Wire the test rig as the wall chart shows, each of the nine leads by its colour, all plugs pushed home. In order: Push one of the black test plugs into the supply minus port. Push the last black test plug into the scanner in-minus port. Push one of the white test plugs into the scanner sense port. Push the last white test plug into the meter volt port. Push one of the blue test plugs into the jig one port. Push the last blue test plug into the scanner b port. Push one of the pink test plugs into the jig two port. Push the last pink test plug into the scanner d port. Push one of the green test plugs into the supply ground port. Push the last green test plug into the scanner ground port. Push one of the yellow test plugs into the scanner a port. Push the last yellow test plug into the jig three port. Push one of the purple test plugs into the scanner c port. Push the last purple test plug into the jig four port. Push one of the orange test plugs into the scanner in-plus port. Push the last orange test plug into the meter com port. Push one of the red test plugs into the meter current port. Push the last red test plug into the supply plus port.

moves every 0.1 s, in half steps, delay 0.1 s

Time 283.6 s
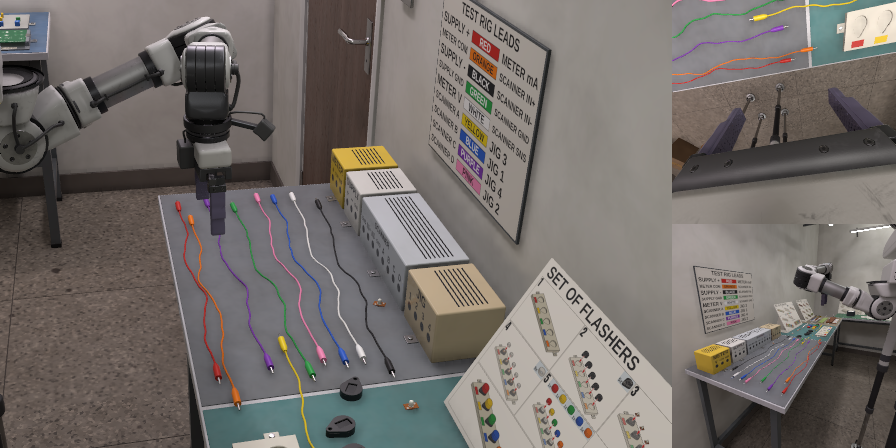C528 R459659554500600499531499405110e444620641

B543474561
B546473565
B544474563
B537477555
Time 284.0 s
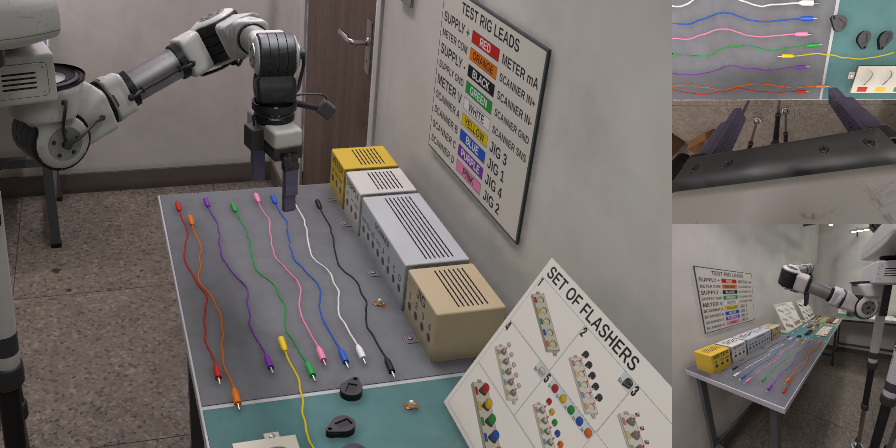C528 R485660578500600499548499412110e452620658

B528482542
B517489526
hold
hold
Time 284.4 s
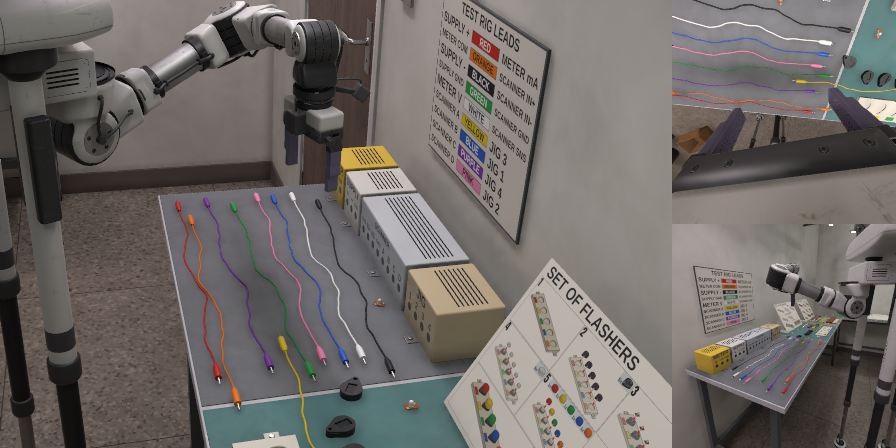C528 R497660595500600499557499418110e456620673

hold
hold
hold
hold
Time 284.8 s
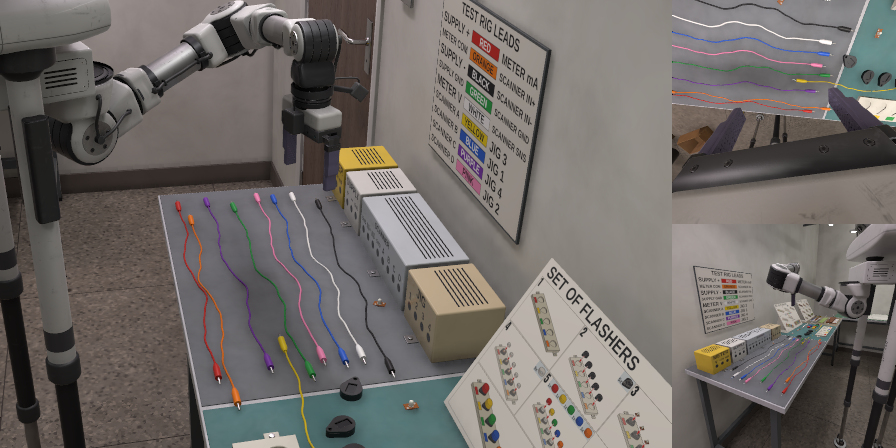C528 R496660594500600499557499418110e456620673

hold
R500496500
R500486500e500486500
R500470500e500468500
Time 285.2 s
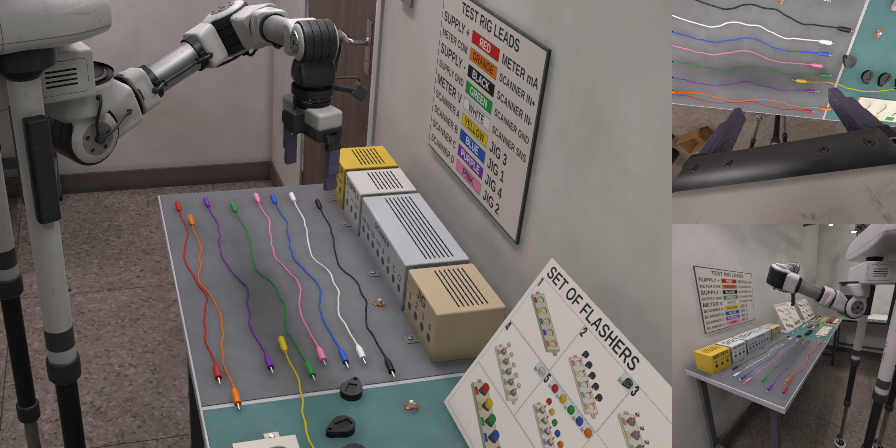C528 R496659594500600499557499418110e456620673

R500456500e500456500
R500456500e500456500
R500464500e500462500
R500480500e500476500
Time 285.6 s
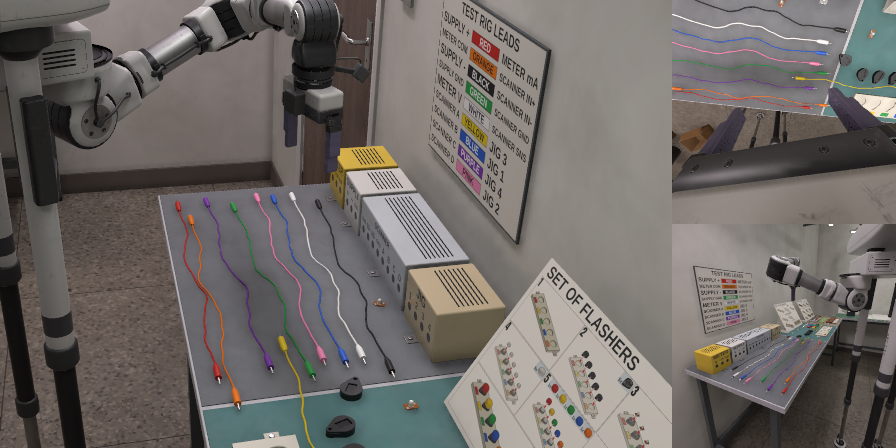C528 R496650594500600499557499418110e456612673

Re500492500
hold
hold
hold
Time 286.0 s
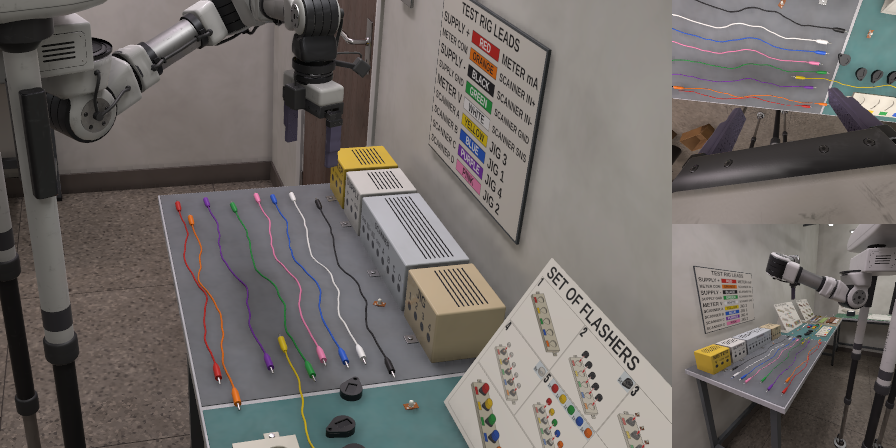C528 R496649594500600499557499418110e456609673

R500500500
R499500499
R496502496496498502500
R489504488490492505500e496502504
R482506481486488509500e492500509
R474508475482482514500e489496509
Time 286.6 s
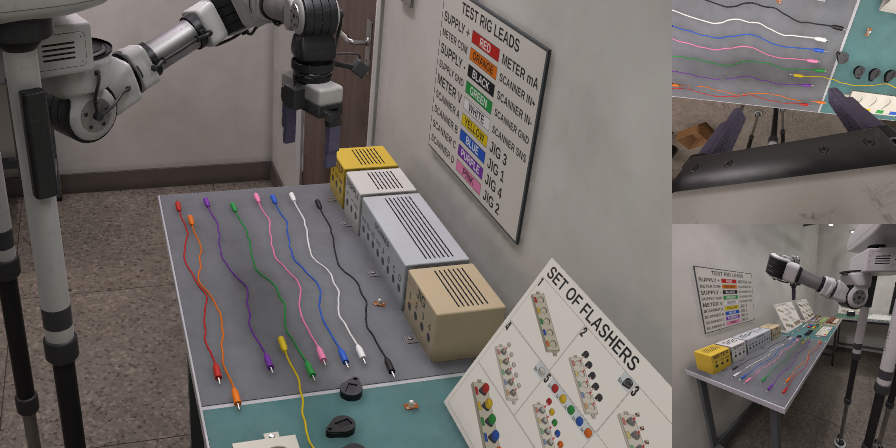C528 R495649593499600496559497419110e455610673

R468506467477476517500e487502515
R462502458470472522500e481500518
R457496452466466526500e479502521
R456490447465458533500e477502523
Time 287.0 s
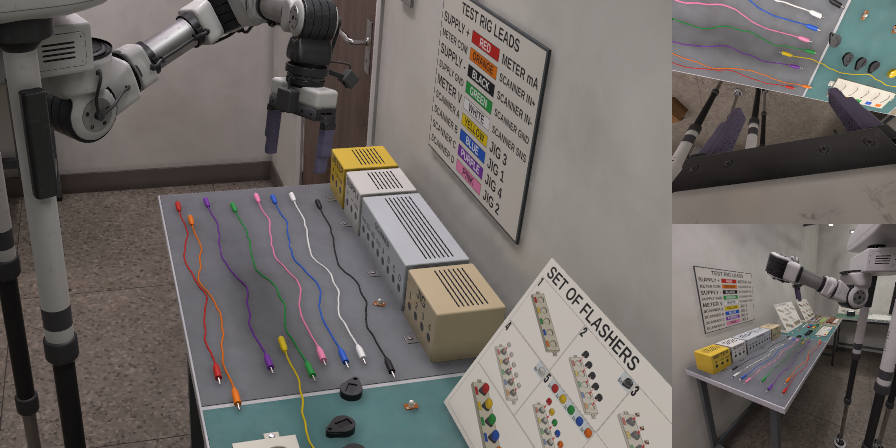C528 R489650586489597479572493431110e453609676

R455480442461450541500e473502524
R459468437459444549500e471504527
R466454438458438556500e466504529
R479442442457432564500e462504531
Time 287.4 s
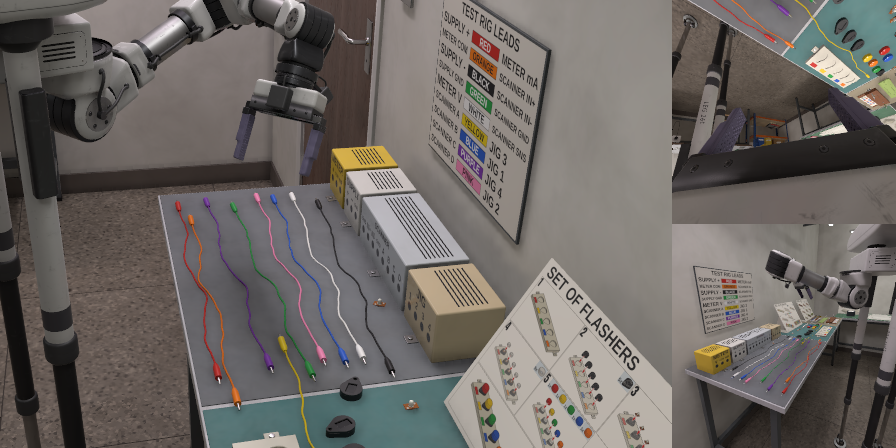C528 R480646574476582448592502461110e447609681

R495432448456426574500e459504531
R516426458457422582500e457504531
R539424473457420590500e455504530
R563428492456418598500e452506530
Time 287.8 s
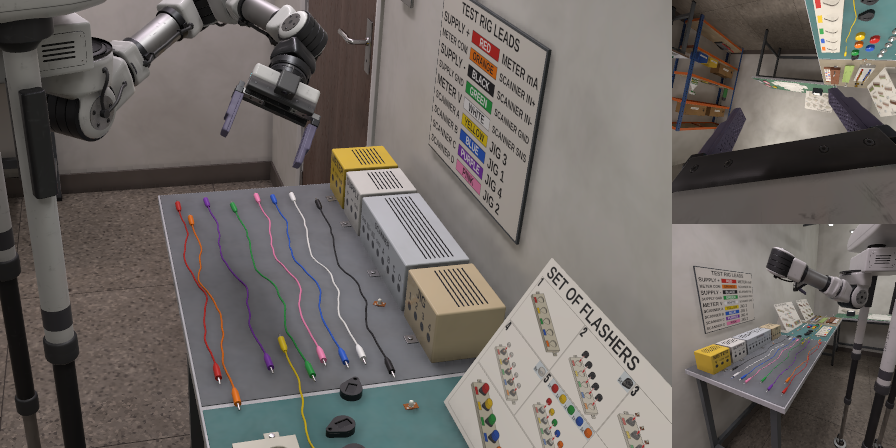C528 R479633563480548414589546504110e439609687

R583440515455416605500e449506530
R600462538454414609500e448508529
R609486561454414612500e445502526
R609516585453414613500e445504523
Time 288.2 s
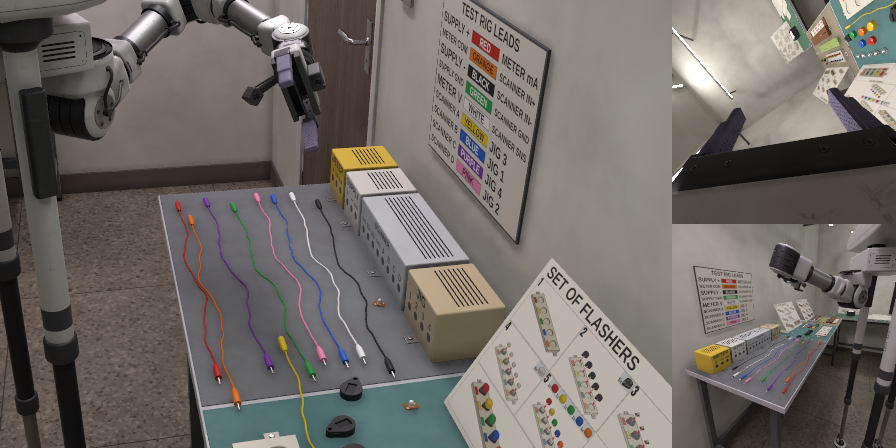C528 R495621565516513402524596517110e429610693

R600546607452414612500
R583576624452414612500
R556600633451414609500
R527622636453414608500e446500513
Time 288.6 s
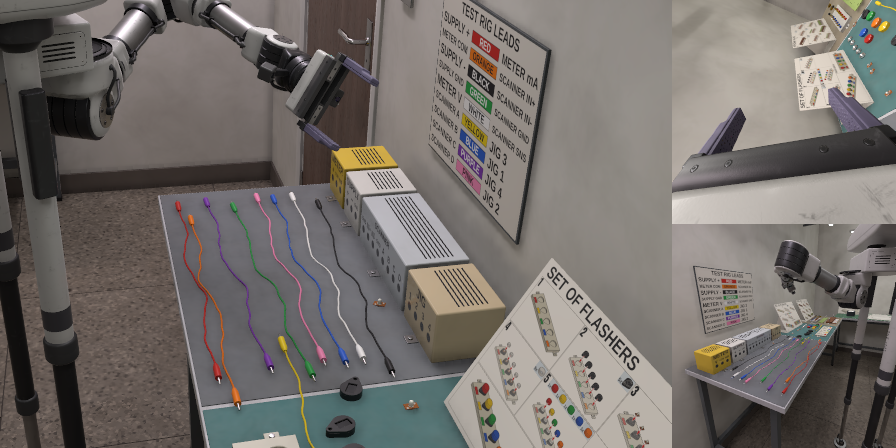C528 R516629587563515424447580472110e417610697

R498630632458414602500e451504513
R482618623470420588500e462498507
R477596605482430572500e480488498
R474578584490438563500e504480490
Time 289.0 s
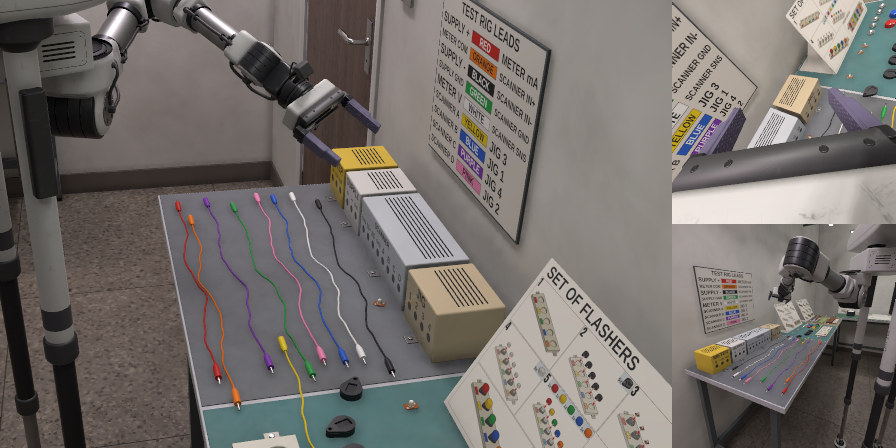C528 R517655615577549459445518418110e407611700

R467566567495442557500e512474489
R460556558499446552500e518478489
R452546551501452547500e515480489
R449538543501458541500e511482491
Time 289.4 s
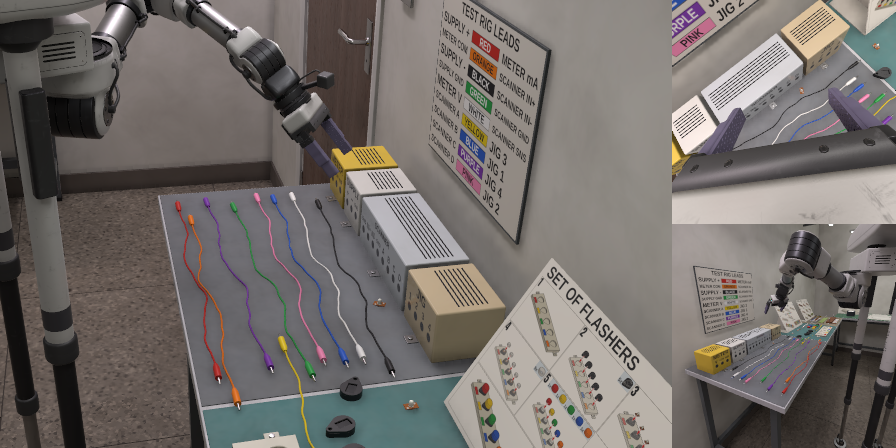C528 R510670630561578486483496402110e407607698

R450530536502462537500e511484491
R455522530503468532500e509484492
R460514524503474527500e508490494
R467510519503478521500e507492495
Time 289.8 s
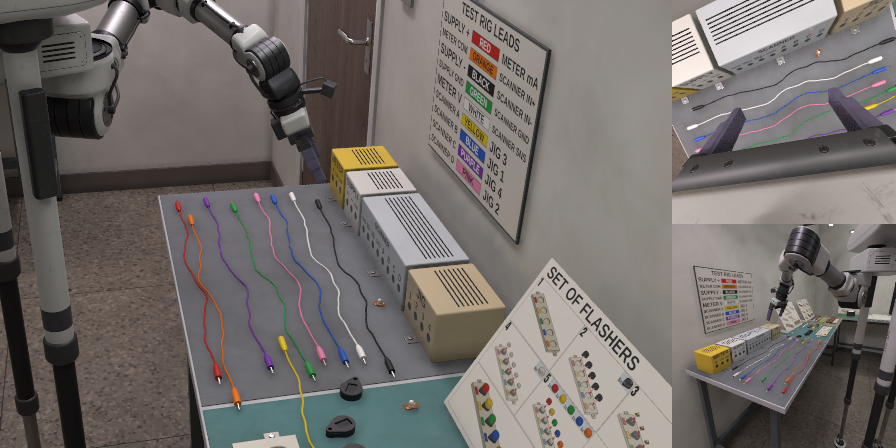C528 R499676638540592501512496401110e409604696

R474506512504484514500e505494497
R482504508502490510500
hold
hold
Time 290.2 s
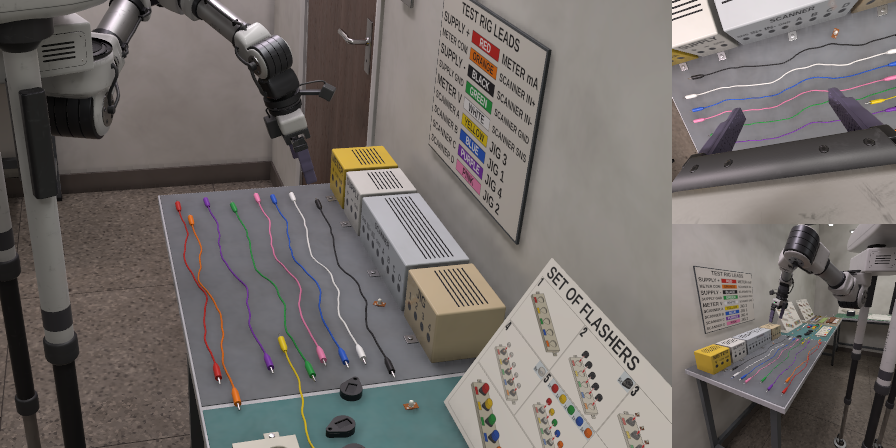C528 R493678641528596507525500403110e410603696

hold
R502506513501492501460e503520508
R502514528500482503460e503544518
R504524544499474504460e502564525
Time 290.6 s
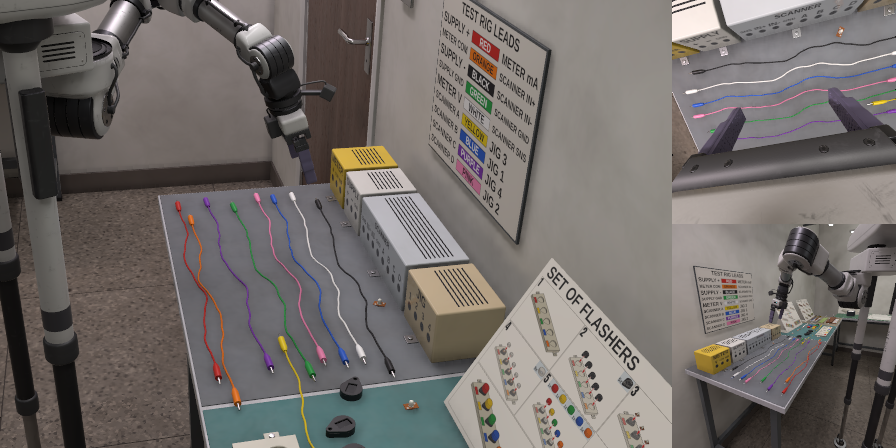C528 R493678642527596508527500404110e410604696

R506530556498466506460e497554521
R505534561496462507460e497536513
R507534562496462507460e498520506
R507534562498462506460e495514506
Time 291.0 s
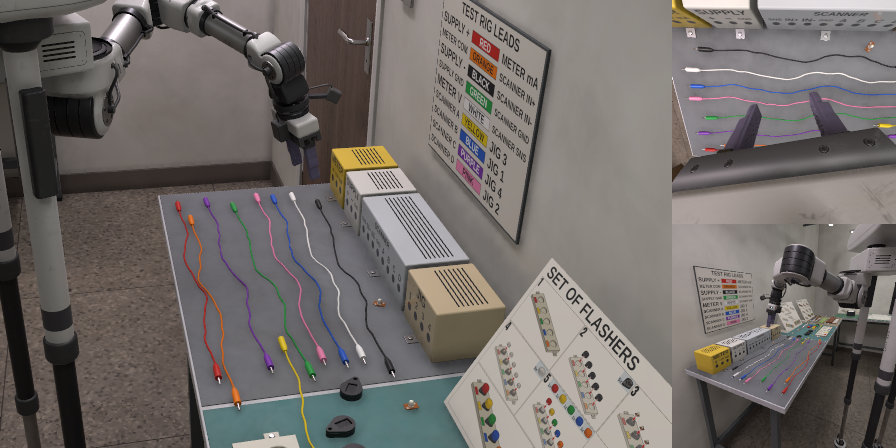C528 R494685655520597512552500414057e410615700

R507534562496462504469e496516504
R505534563496462504500e496516504
R505534563496462504500e495518506
R507534562495462503500e499520504
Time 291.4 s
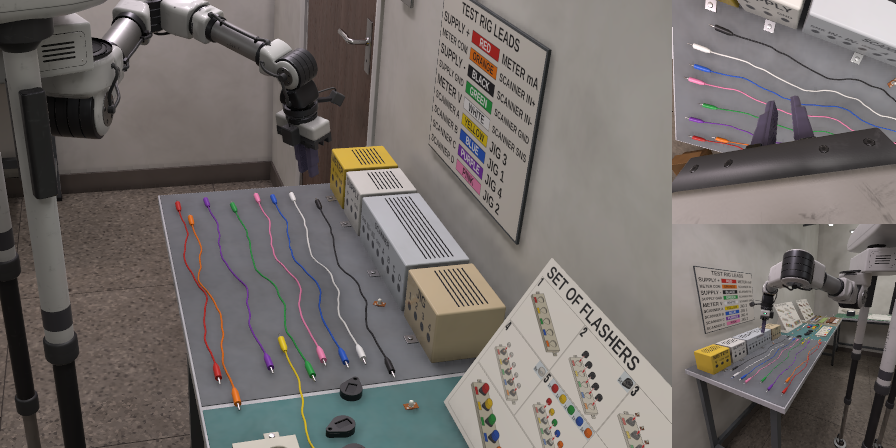C528 R495692666513598513571500430019e409619701

R507534562495462503500
R507534562495462503500
R507532562495462503500
R505534561495462503500
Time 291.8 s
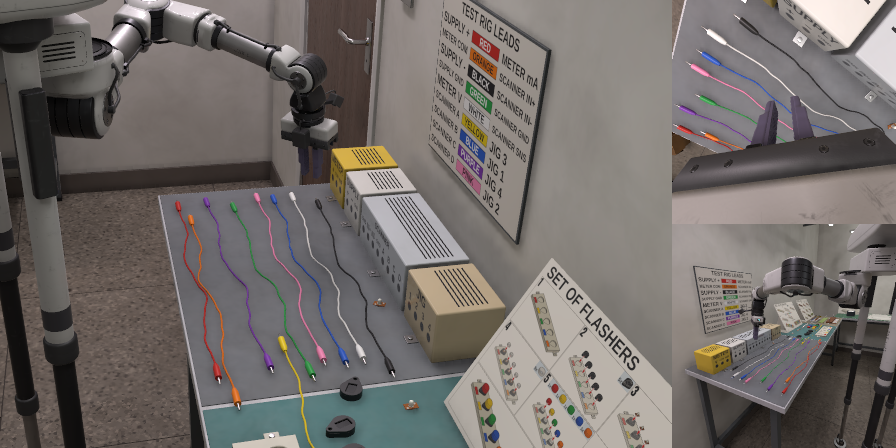C528 R496700681506599511589500455019e409623703

R505534561493462502500
R508534560493462502500e503522503
R507532562493462502500e507518501
R508532560493462502500
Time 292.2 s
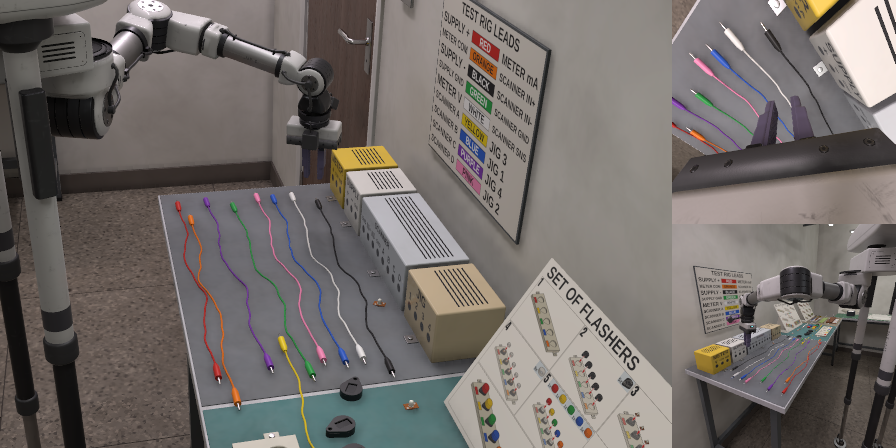C528 R497707694501600507598500482019e409629703

R507534562493462499500
R506532559493464499500
R505530555496466499500
R504524541496474499500
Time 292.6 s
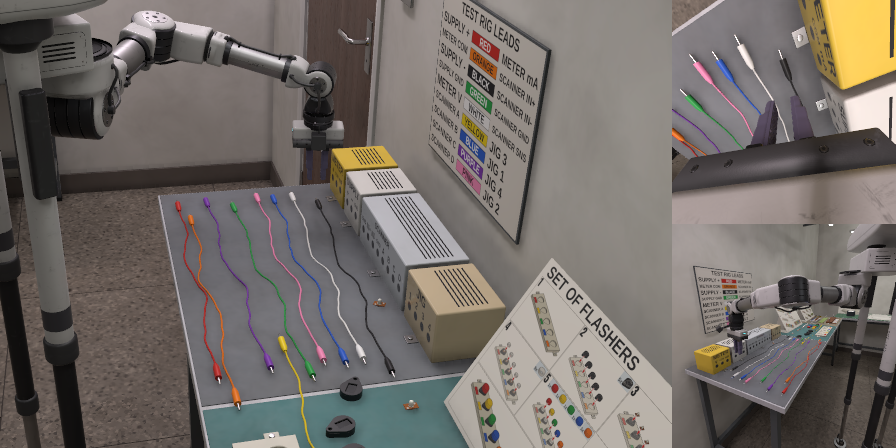C528 R499714707500600502600500509019e410635704

R503516530499482499500
hold
R502502504500498500500
R500500500
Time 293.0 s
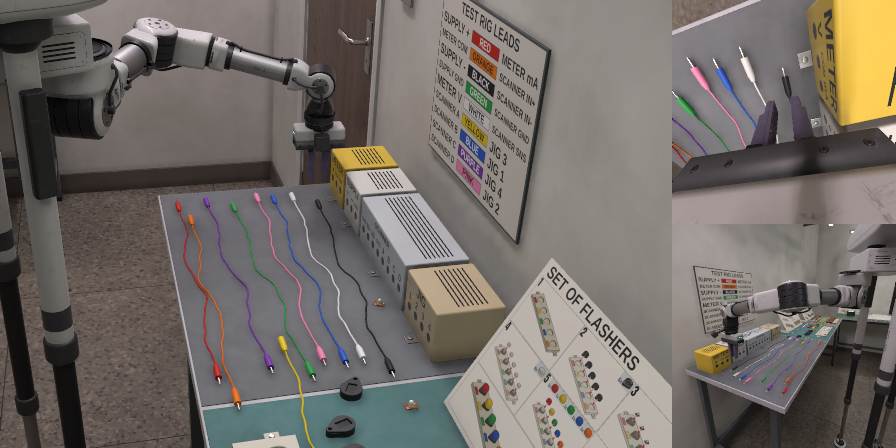C528 R499717712500600501598500520019e411639704

hold
R500502500500500500517
R499514499
R497532500e500512500
R494548500e506518500
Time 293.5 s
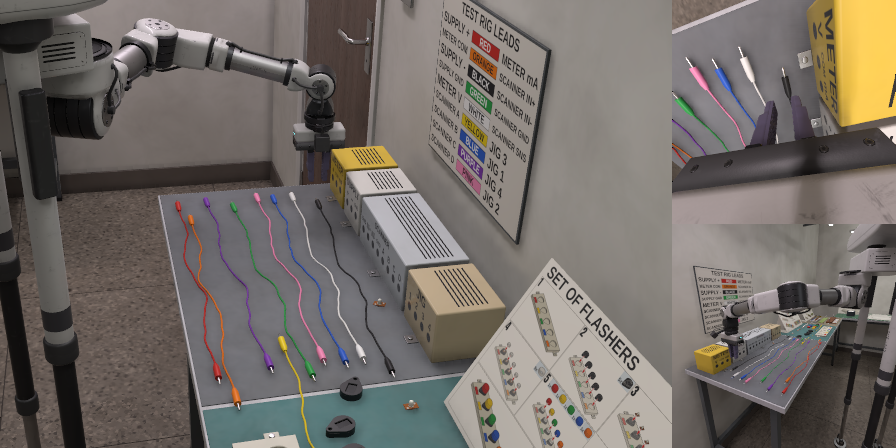C528 R499718712500600500598500520027e411640704

R496558499500498500500
R496558499
R500550500
R500538500
